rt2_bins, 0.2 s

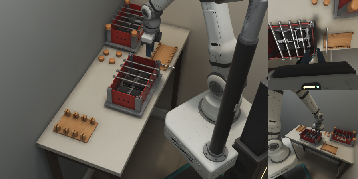R 470 38 159, 0 1 -100, 54 -84 -1, 24. Base. Camera -520 819 1271, 56 -39 -73, -57 -82 0

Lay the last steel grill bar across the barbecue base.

0 141 97 117 128 128 128 199 128 128 128
